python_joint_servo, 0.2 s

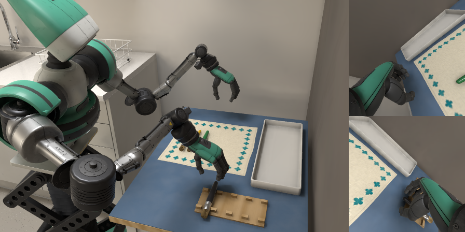R joints 87 35 -88 110 42 -81 81, 530 -46 54, 0 1 -100, 100 -5 0, 41, tips 15 19 124, 21 75 125, 4 74 125, -13 74 121, -27 77 109. L joints 37 24 15 102 31 -100 -16, 552 377 110, -1 0 -100, -98 18 1, 44, tips 15 -18 124, 21 -76 125, 4 -76 125, -12 -77 122, -28 -79 109. Torso joints 204. Base. Camera 605 -842 705, -19 85 -49, 98 19 -6
right.servo_j([1.522, 0.615, -1.537, 1.916, 0.729, -1.409, 1.413])
right.gripper.move(0.041)
right.move_thumb(0.015, 0.019, 0.124)
right.move_index(0.021, 0.075, 0.125)
right.move_middle(0.004, 0.074, 0.125)
right.move_ring(-0.013, 0.074, 0.121)
right.move_little(-0.027, 0.077, 0.109)
left.servo_j([0.654, 0.414, 0.270, 1.780, 0.549, -1.737, -0.285])
left.gripper.move(0.044)
left.move_thumb(0.015, -0.018, 0.124)
left.move_index(0.021, -0.076, 0.125)
left.move_middle(0.004, -0.076, 0.125)
left.move_ring(-0.012, -0.077, 0.122)
left.move_little(-0.028, -0.079, 0.109)
torso.move(0.204)
base.move(0.000, 0.000, 0.000)

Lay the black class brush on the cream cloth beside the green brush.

right.servo_j([1.518, 0.764, -1.528, 1.949, 0.755, -1.334, 1.333])
right.move_index(0.021, 0.074, 0.125)
right.move_middle(0.004, 0.074, 0.126)
left.servo_j([0.654, 0.415, 0.271, 1.781, 0.549, -1.737, -0.285])
left.move_thumb(0.015, -0.017, 0.124)
